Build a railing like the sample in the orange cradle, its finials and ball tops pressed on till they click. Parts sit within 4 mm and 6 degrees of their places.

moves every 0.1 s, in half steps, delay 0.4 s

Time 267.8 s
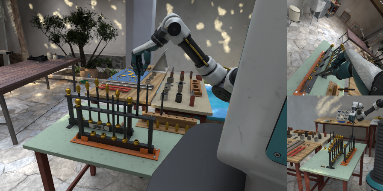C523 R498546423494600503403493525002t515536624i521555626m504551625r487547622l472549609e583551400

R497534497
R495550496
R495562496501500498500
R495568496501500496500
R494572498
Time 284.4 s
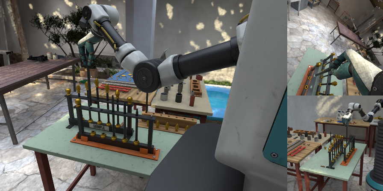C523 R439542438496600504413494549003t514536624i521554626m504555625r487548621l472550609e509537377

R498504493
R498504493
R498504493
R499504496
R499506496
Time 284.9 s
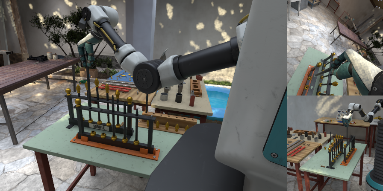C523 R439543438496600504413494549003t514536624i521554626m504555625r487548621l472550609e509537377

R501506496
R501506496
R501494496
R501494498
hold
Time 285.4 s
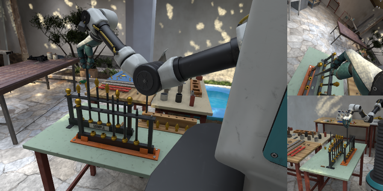C523 R438545437496600504413494549003t514536624i521554626m504555625r487548621l472550609e509539376

hold
hold
hold
R501490496
R499484496
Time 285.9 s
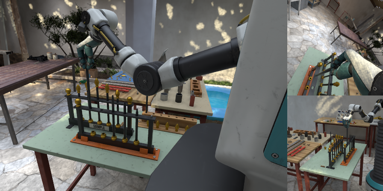C523 R438545438496600504413494549003t514536624i521554626m504555625r487548621l472550609e509539376

R499482496
hold
R501492496
hold
hold
hold
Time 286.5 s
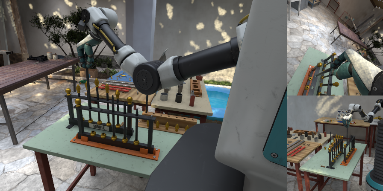C523 R438544437496600504413494549003t515536624i521554626m504555625r487548621l472550609e509538376

hold
R501494496
hold
hold
hold
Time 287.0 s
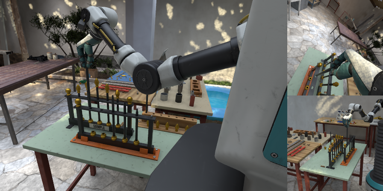C523 R438543437496600504413494549003t515536624i521554626m504555625r487548621l472550609e509538376

R501498498
hold
R503500499
R503500497
R503500497
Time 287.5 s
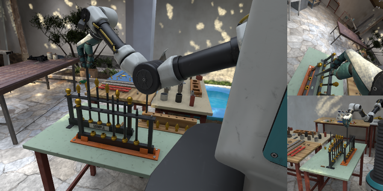C523 R438543437496600504413494549003t515536624i521554626m504555625r487548621l472550609e509538376

R501500496
R501504498
R501508496
R501508496
R499504496
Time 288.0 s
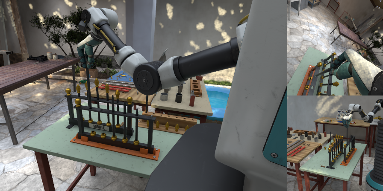C523 R439544438496600504413494549003t515536624i521554626m504555625r487548621l472550609e509538376

hold
hold
hold
R501502496
R501510496
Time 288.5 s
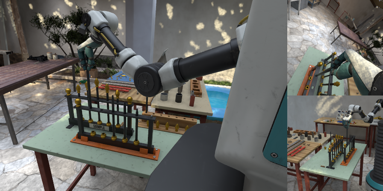C523 R439547438496600504413494549003t515536624i521554626m504555625r487548621l472550609e510540376

R503522499
R503532499498500499500
R501550498
R501562498
R500570500
R502570501
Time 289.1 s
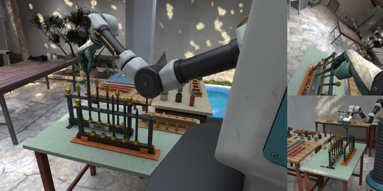C523 R439550438496600504413494549003t515536624i521554626m504555625r487548621l472550609e511541375

R503564499499500502500
R501556498
R501544498
R501532498500500500500
R501518496
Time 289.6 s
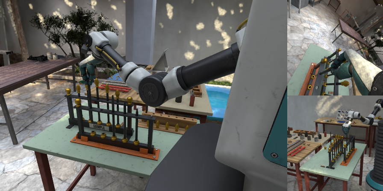C523 R439566438496600503413495549003t515536624i521554626m504555625r487548621l472550609e514548374

R501508496
R499502496500500500500
hold
hold
R501494498
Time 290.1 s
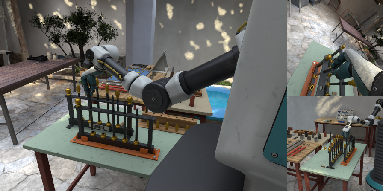C523 R439578439496600502413495549003t515536624i521554626m504555625r487548621l472550609e517551373

hold
hold
hold
Rt503512497m500496498
hold
